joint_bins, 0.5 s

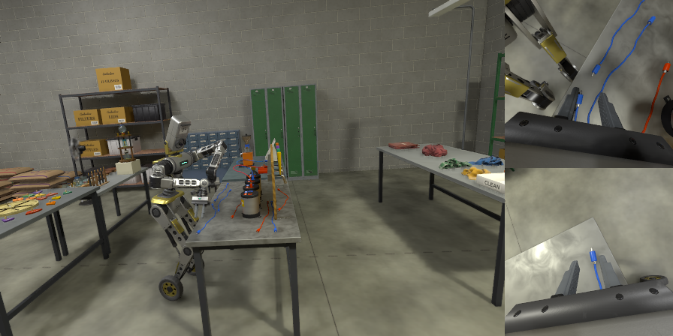R joints 84 62 -97 100 -119 97 -52, 442 -418 846, 2 -50 -87, -100 -4 0, 36. L joints 109 2 -121 101 -58 84 27, 301 58 863, -27 42 -86, 84 54 0, 36. Torso joints 349. Base. Camera 1360 -1930 1500, -33 92 -21, 94 32 -7

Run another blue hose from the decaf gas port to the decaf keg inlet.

125 132 109 122 122 105 130 85 106 111 117 113 116 115 133 84 126 128 128 128
